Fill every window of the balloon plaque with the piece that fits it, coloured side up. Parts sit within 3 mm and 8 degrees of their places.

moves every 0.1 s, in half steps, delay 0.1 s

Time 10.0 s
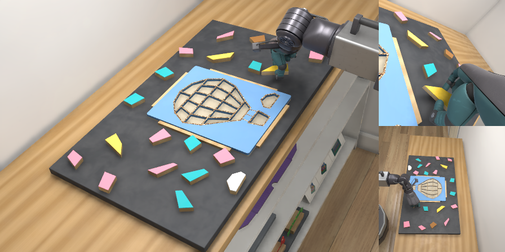C542 R542686509501600499493501600004t518529604i518565605m507532570r492529564l483531557e567639468

R384498472499444503500
R384498474499446503500
R384498472498446501500
R382500473498444501500
R384500472499444503500
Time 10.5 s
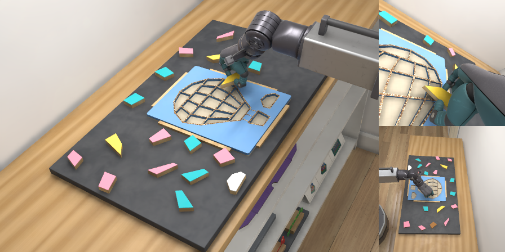C542 R512686502502600498447502585004t518529604i518565605m507532570r492529564l483531557e550638468

R384504474499446503500
R389506475498448501500
R407510480498456501500
R432512484499468503500
R464510493499482503500
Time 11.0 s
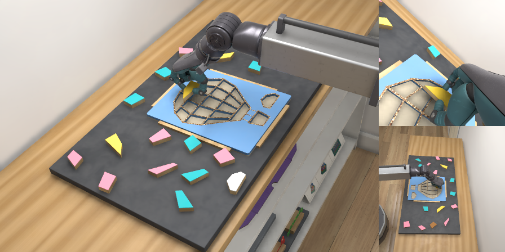C542 R484687495503600499415504552004t518529604i518565605m507532570r492529564l483531557e529639472

hold
R501500502
hold
hold
R498506501
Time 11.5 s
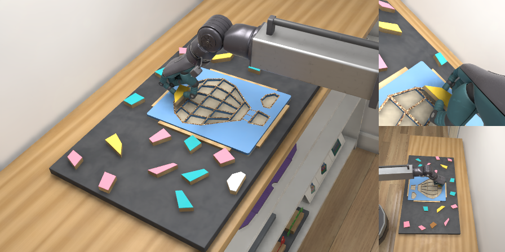C542 R479688494503600499411503545004t518529604i518565605m507532570r492529564l483531557e526640474

R498514501
R498514501
R500510500
R500508500
R501510502i501496499
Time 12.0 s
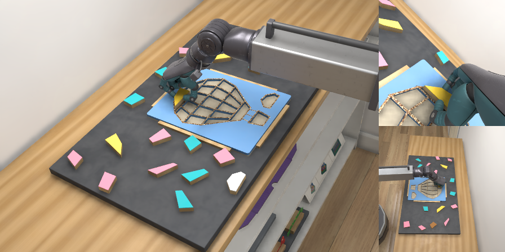C542 R479691494502600499411503545004t518529604i518565605m507532570r492529564l483531557e526642473

Rt500501499i500499499r500500499
Rt500499500i500501500r500501500
Rr499500500
Rt500498500r500500499
Ri500501500r500500499
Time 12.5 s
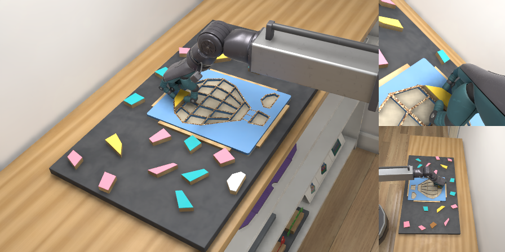C542 R479692494502600499411503545006t518528604i518567605m507532570r492529565l483531557e526643474

Rt500497500i500502500
Ri500503500m500500501r500500501
Rt499499500m500501508r499501505l499501504
Rm500501511r499501506l499500506
Rm499503513l500500510
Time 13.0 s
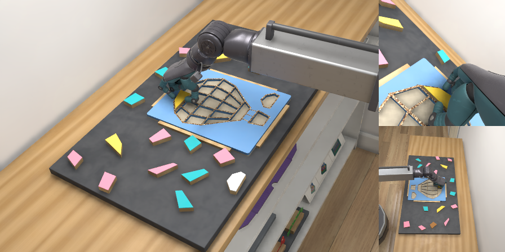C542 R479692494503600499411503545011t518525604i518570605m507533574r492529567l482532559e526643474

Rm499503509r500501503l500500506
Rm499503506r500501503l500501504
R500498500r500501503l500501502
R500486500m500501502r499501503l500501502
R502472506500502500500t500502500i500499500r499500504l500501505
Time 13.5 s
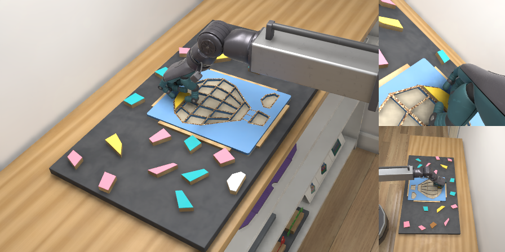C542 R479692494503600499411503545012t517525604i518570605m506536586r492531574l482532566e526643474

R518468530500516500500
R536472558500534500500t500504499i500497499m500499498r500499500l501500501
R552486584501550502500t500502500i500498500m500500501r500500501l501500501
R561494598503560501500t500501499m500500501r500500499
R566500607502566499500t500503499i500496499m500499498r500499497l501500498
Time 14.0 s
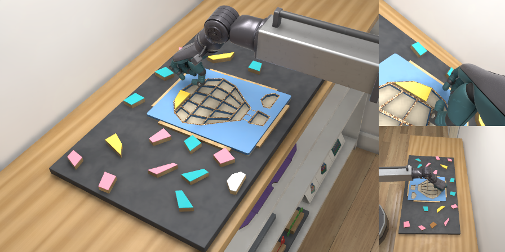C542 R487685507501600498426502567008t517529604i518568605m506536586r491531578l482532570e530638478

R566502607502566499500t500499500i499500500m500501500r501500500l500500501
R567506609504566499500t500501500i500497499m500500499r500500499l501500500
R565508603504564499500t500499501i500501501m500501502r500501501l500501502
R553516586504552499500
R539522563502540499500
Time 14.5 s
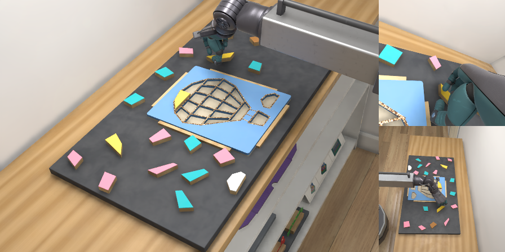C542 R504686534500600499474501597006t517530604i518566605m506536586r491532578l482532570e534639492

R522516535502522499500
hold
R501500502
hold
R498502501
R498510501
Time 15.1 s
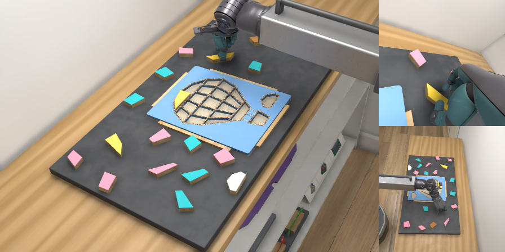C542 R508689540500600500487500599007t517529604i518567605m506536587r491532578l481533570e535641498

R498518501
R500516500
R500510500
hold
hold
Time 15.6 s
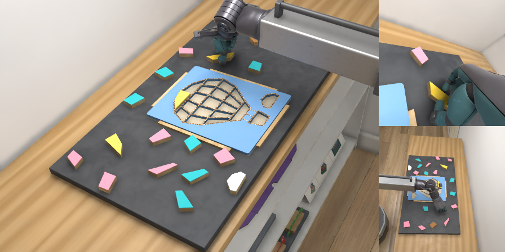C542 R508692540500600500487500599007t517529604i518567605m506536587r491532578l481533570e535644497

Rt500502500i500498500
Rt500505500i500495499
hold
Ri501495499
Rt500499499i500499499l501500500
Rt501501498i501497498m500499497r500499497l501499498
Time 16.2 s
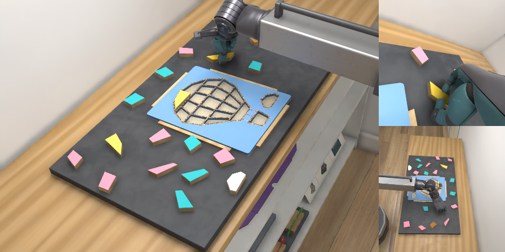C542 R508692540500600500487500599002t517532605i518563605m506536587r491532578l481533570e534644497

Rt501503498i501496498m500498496r500499496l502499496
R500496500m500498496r500499496
R500488500t500505498i501495498m500498496r500499496l502499496
R498476501m500498496r500499496l501499496
R498470501i500494498m500499496r500499496l501499496
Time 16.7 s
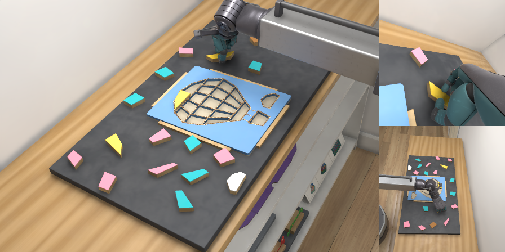C542 R508691540500600500487500599001t518532604i519562604m506534582r492531574l483531565e535643497

R500478500m500499496r500499496l501499496
Rm500499496r500499496l501500496
Ri501494497m500499496r500499496
Rm500499496r500499496l500500498
R501500496m501499496r500500496l500500498
R505492471500488500500
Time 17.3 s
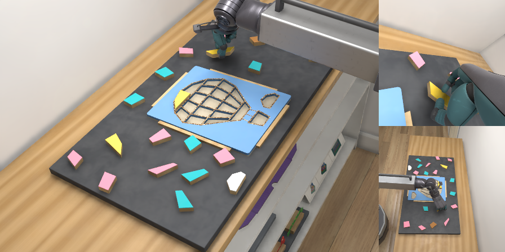C542 R508687540500600500487500599000t518532604i518562605m507532575r492529568l483530559e534640497

R509486438500476500500m500500497r500500496l500501499
R513486410501464502500
R515490392501456502500
R519494384501454502500
R519496383498452501500
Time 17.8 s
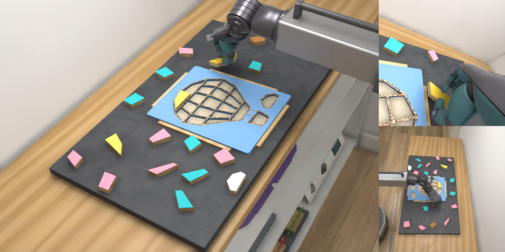C542 R511685523499600501465499593000t518532604i518562605m507532571r492529564l483531556e544638483

R519498383498452501500
R517498383499452503500
R517500383497452503500
R516504388496454501500
R514510407498462501500
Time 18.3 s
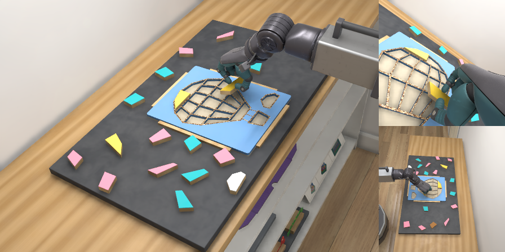C542 R515684492498600500429498570000t518532604i518562605m507532571r492529564l483531556e560638462

R510514434498472501500
R505510465
R501504489
hold
hold
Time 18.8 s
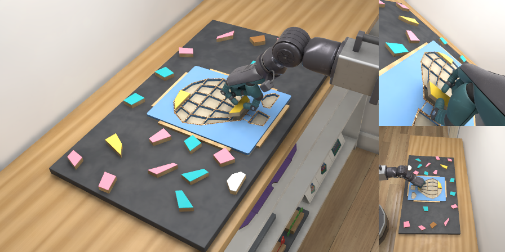C542 R518686477497600499416498554000t518532604i518562605m507532571r492529564l483531556e566640453

R499508503498498501500
R499514503
R499516503
R498512501
R500510500
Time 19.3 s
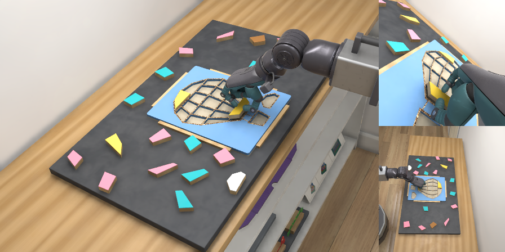C542 R518689477497600498416499554000t518532604i518562605m507532571r492529564l483531556e566642454

R500508500
R501508502t499504498i502493496m500501499
R499510503t499503498i501495497
Rt500501499i500498499m501500500r500500499
Rt500499500i499500500m500499501r500499500
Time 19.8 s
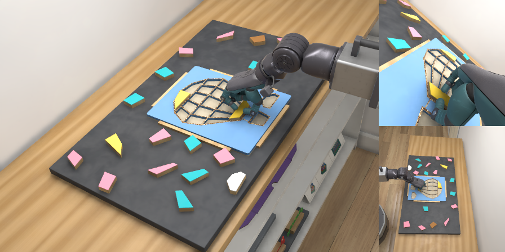C542 R518691477497600498416499554000t518532605i519562605m507532570r492529564l483531556e566644454

Ri499501500r499500500
Ri500502500r500501500
Rt500497500i499504501m500501504r500500503l500500502
Rt500498499i500503500m500502509r500500505l500499506
Rt500499500i500501500m500504510r499501509l500499508
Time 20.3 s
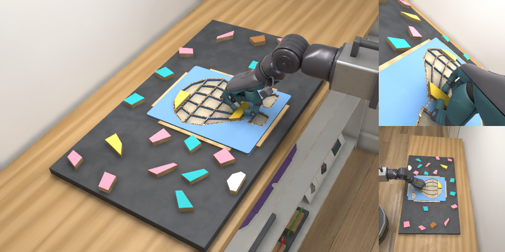C542 R517691477497600498416499554002t518531604i518564605m507532572r492529565l483531557e565644454

Rm500501505l500500506
Rm500501503l500501504
Rm499501503r500501503l500501502
Rr500501503l500501502
Rm500501503r500501503l500501502
Rt500499500i500502500m500501503r500501502l500501505
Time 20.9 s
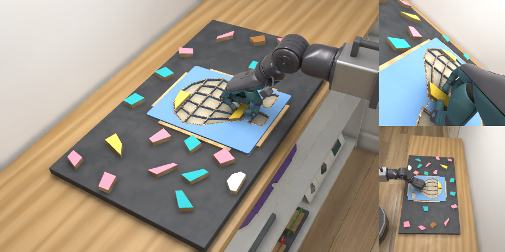C542 R517691477497600498416499554005t518530604i518566605m506535583r491530576l482531566e565644454

R500490500t499495500i499505500m500501503
R500480506502502499500t499494500i499506500m500501503
R505478530501508497500
R513482561499516498500
R520486588500526500500
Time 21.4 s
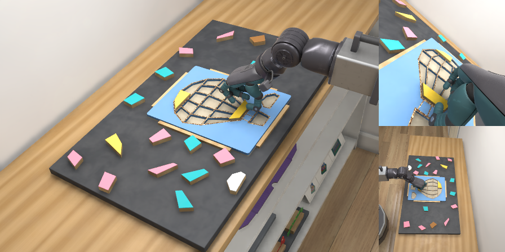C542 R518688481498600499418499557014t517524604i517572605m506536587r491531578l482532570e565641455

R525488603500530500500
R527494609501532497500
R526498612501532497500
R526502613502534499500
R526502612502534499500
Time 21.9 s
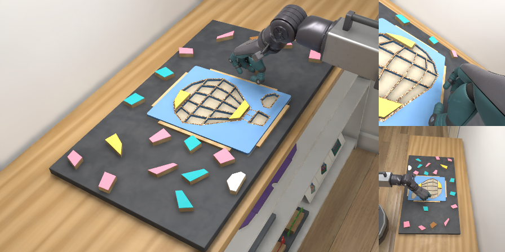C542 R525685507498600499436500577015t517524604i517572605m507536587r491531578l482532570e566639472

R526502612501534497500
R526502612501532497500
R526502612501532497500
R526502612502534499500
R526506612502534499500
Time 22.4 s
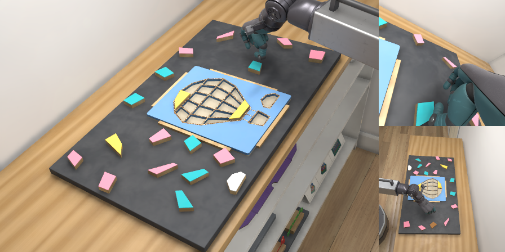C542 R532686536499600499461500592015t517524604i517572605m507536587r491531578l482532570e564639493

R526512607501532497500
R520516588501526497500
R515516565502520499500
R507512534502510499500
R502504512
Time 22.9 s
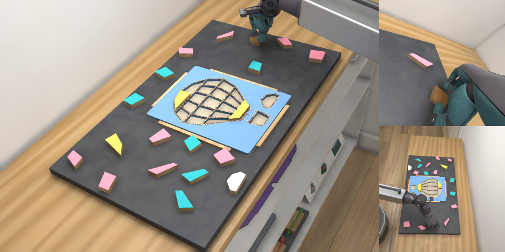C542 R538689559500600499484500599015t517524604i517572605m507536587r491531578l482532570e562641512

hold
hold
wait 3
R497500499
hold
hold
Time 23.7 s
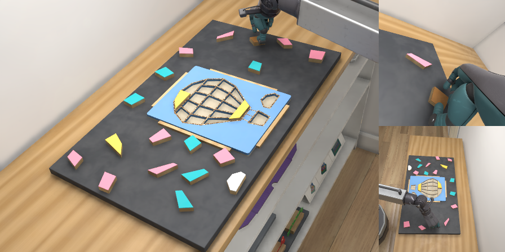C542 R538689559500600500484500599015t517524604i517572605m507536587r491531578l482532570e562641513

hold
R500510500500502500500
R500520500
R498518501
R498510501
R500504500
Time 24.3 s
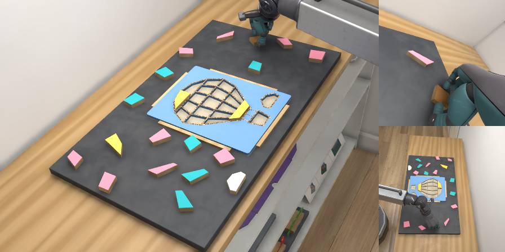C542 R538692559500600500485500599015t517524604i517572605m507536587r491531578l482532570e561644513

R500502500
Rt500502500i500498500
Rt501505500i501495500
hold
Ri500495500
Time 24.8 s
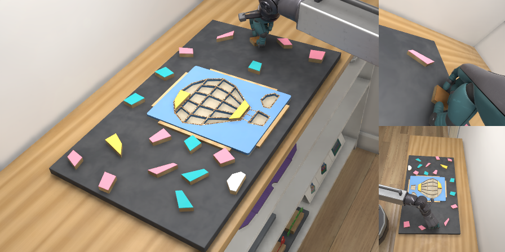C542 R538692559500600500485500599011t517527604i518569605m507536587r491531578l482532570e561644513

Rt500499499i500499499
Rt500501498i501497498m500499498r500499497l501500499
Rt500503498i501496498m500498496r500499496l501499496
R498496501t500505498i501495498m500498496r500499496l502499496
R498488501m500498496r500499496l502499496
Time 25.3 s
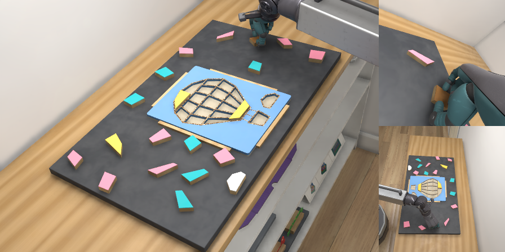C542 R538692559500600500485500599009t518527604i518567605m507535584r491531576l483531567e561644513

R500476500m500498496r500499496l502500496
R500470500i501494498m500498496r500499496l501499496
R500478500m500499496r500499496l501499496
Rm500499496r500499496l500500497
Rm500499496r500499496
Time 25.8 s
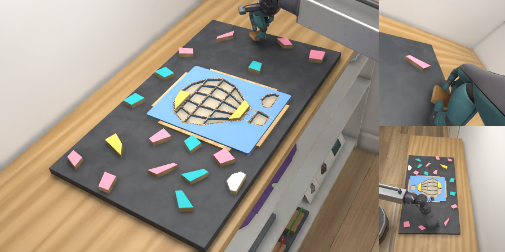C542 R538687559500600500485500599007t518528604i518567605m507532578r492529571l484530561e561640513

Rm500499496r500499496l500500498
R499500496m500500496r500499496l500500498
R496494470500492500500
R492488437500484500500
R491486406501476502500t500504499m500501498r500500497l500501500
R489490388501472502500
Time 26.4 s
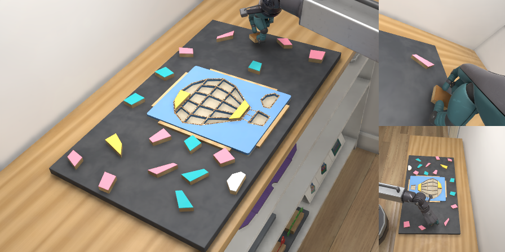C542 R537686553500600500480500598007t518528604i518567605m507532573r492528566l483530557e562639508

R488494380501470502500
R486496380499468503500
R486498380499468503500
R488498380499468503500
R488498380499468503500
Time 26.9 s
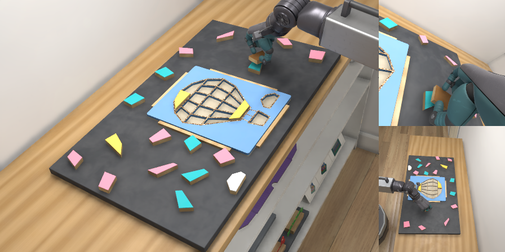C542 R534684522498600501454498589007t518527604i518567605m507533571r492528565l483531557e569638482

R486500380498468501500
R486500380498468501500
R486500380496468501500
R487504382497468503500
R488508384497470503500
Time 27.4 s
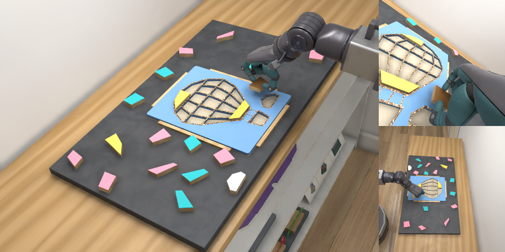C542 R531684491496600500431497573007t518527604i518567605m507533571r492528565l483531557e574638459

R490512404498474501500
R492514431498480501500
R495510464
hold
R498500501
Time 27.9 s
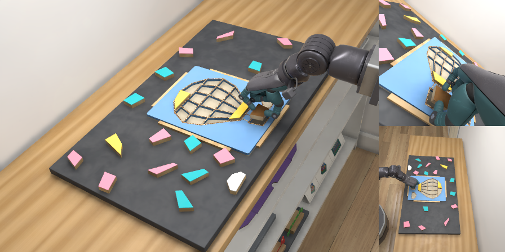C542 R529687469495600499419497558007t518527604i518567605m507533571r492528565l483531557e577641445

hold
hold
hold
R499500503
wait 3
R499506503
R499512504
R499514504
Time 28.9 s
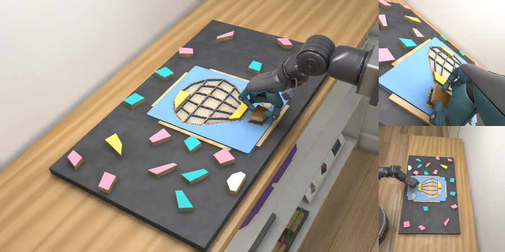C542 R529687469495600498419497558007t518527604i518567605m507533571r492528565l483531557e577641445

R501512502
R500510500
R500508500
R499510503
R499510503t500503499i500495498m500500499r500501499
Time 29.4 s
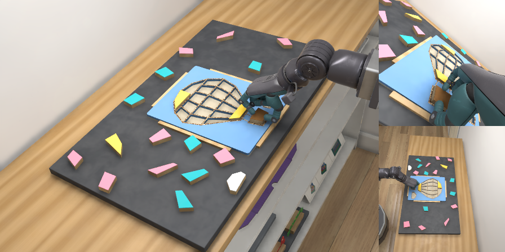C542 R529690469495600498419497558007t518527604i518567605m507533571r492528565l483531557e577643445

Rt500501499i500499499r500500499
Rt500499500i500501500m500500501r500499500
Rm500500501r500499500
Rt500498500i500501500
Ri499503500m500501506r500500503l500499504
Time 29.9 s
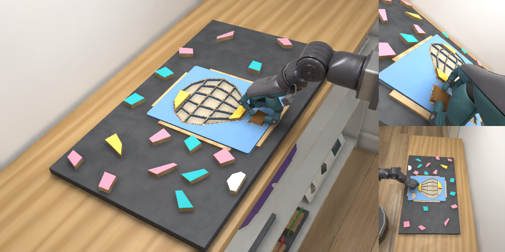C542 R529691470495600498419497558008t518527604i518568605m507533571r492527565l483531557e577644445

Rt499499500m500502509r499502508l500500504
Rm500502509l500501509
Rm500502508l500501505
Rm500501506r500501503l500500504
Rm500501505r500501503l500500502
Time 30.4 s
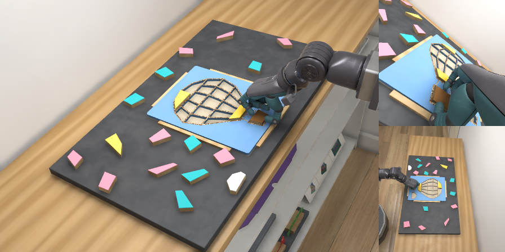C542 R529691470495600498419497558012t517525604i517571605m507535582r491529574l483531564e577644445

Rm500501503l500500502
Rr500501502l500501502
Rt500499500r500501502l500501505
R500492500
R497480497l500501502
R487476473l500501501
R473478442499498498500
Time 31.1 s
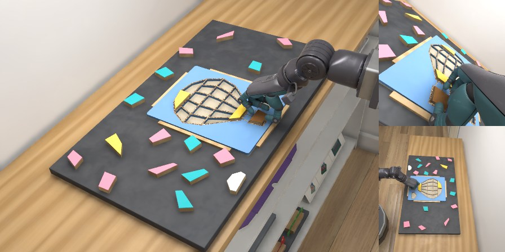C542 R529689469495600498419497558013t517524604i517571605m507536586r491531579l482532570e577643445

R463486411501496497500
R459494393501496496500l500500501
R457502386501496496500
R455504386
R455506386499496498500
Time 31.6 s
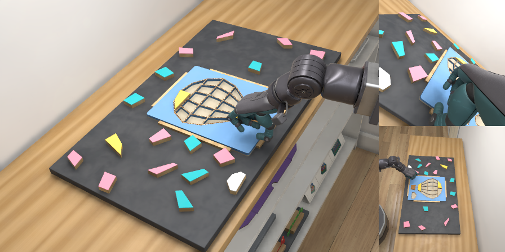C542 R520686447498600500417498556014t517524604i517571605m507536586r491531579l482532570e569640427

R458506390499496496500
R465514411499496496500
R475520435499498498500
R487516466
hold
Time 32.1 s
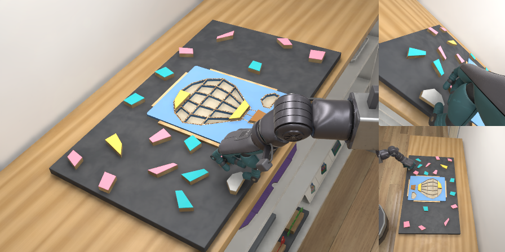C542 R510689421500600500416500554014t517524604i517571605m507536586r491531579l482532570e560641407

hold
hold
hold
R499510504
R500518506
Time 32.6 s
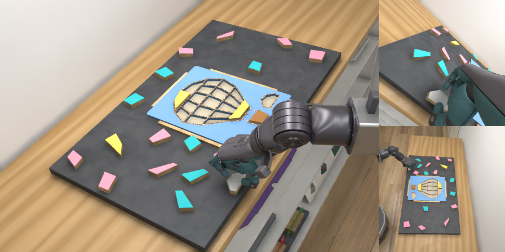C542 R510690419500600500416500554014t517524604i517571605m507536586r491531579l482532570e559642406

R500516506
R499508504
R499504503
hold
Rt500502500i500498500
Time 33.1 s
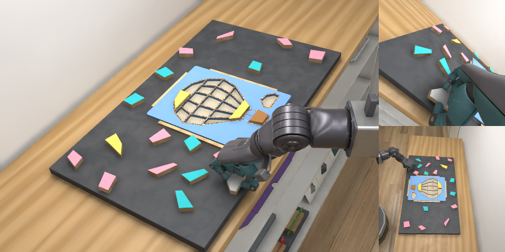C542 R510693420500600500416500554014t517524604i517571605m507536586r491531579l482532570e559645407

Rt500505500i500495500
hold
Ri501495499
Rt500500499i500498499r500500499
Rt501503498i501496498m500499497r500499497l501500498
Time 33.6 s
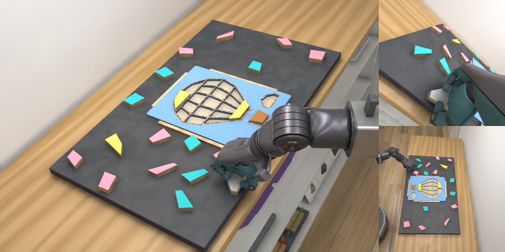C542 R510693420500600500416500554008t517527605i518566605m507536586r491531579l482532570e559645406

Rm500498496r500499496l501499496
R501496502t501505498i501495498m500498496r500499496
R499488503t500505498m500498496r500499496l501499496
R499478503m500498496r500499496l501499496
R499470503i501494498m500499496r500499496
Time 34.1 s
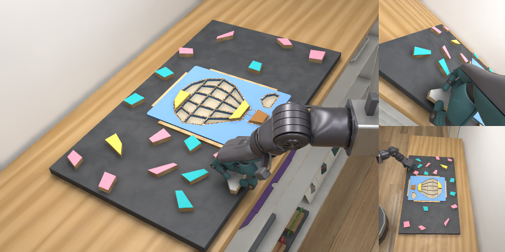C542 R510691420500600500416500554006t518528604i518566605m507533581r492530574l483531565e559644406

R499478503m500499496r500499496l501500496
Rm500499496r500499496l501500496
Rm500499496r500499496
Rm500499496r500499496l500500497
R502500506m500500497r500500496
R512494530
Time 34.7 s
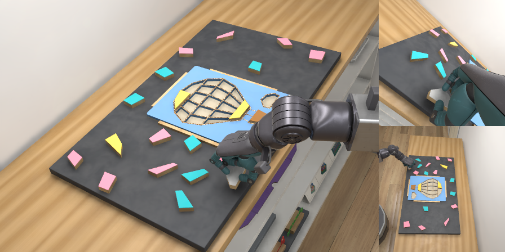C542 R509688420500600500416500554005t518528604i518566605m507531574r492528568l484531559e559640407

R523486558499502503500m500501498r500500497
R533486584
R539490601499502503500
R541494607499502503500
R541496608499504503500
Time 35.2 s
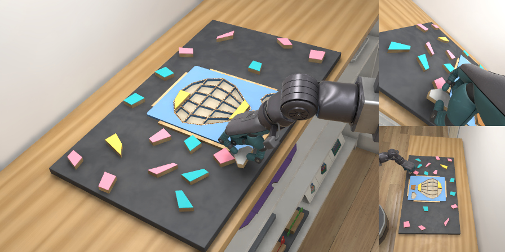C542 R516685436499600499416499555005t518528604i518566605m507532571r492528565l483531557e566639419

R541498608
R540500609501504502500
R541500608
R543500606499502503500
R545502605499502503500
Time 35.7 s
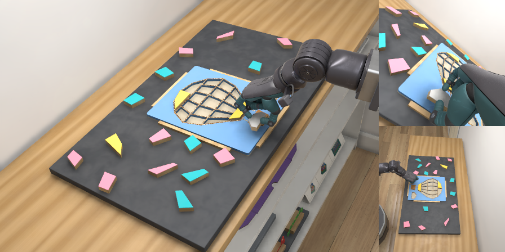C542 R527685463497600498418498557005t518528604i518566605m507532571r492528565l483531557e575639441

R542506602499504503500
R533510584
R524512562
R513510534
hold
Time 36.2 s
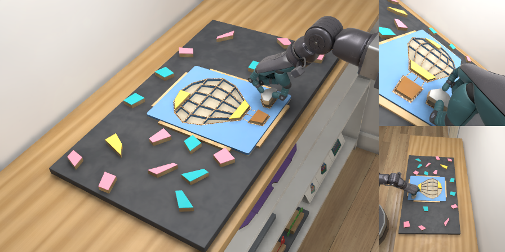C542 R536686486495600496419498558005t518528604i518566605m507532571r492528565l483531557e583640460

hold
hold
R498500501
hold
R498506501
R498512501
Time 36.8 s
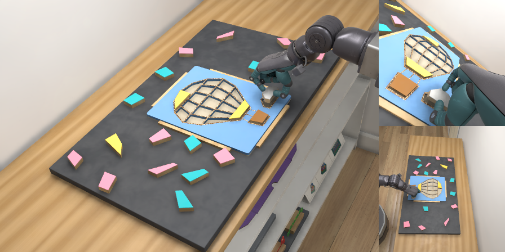C542 R537687488495600497419498558005t518528604i518566605m507532571r492528565l483531557e583641461

R498514501
R498510501
R500508500
R500508500
R500510500
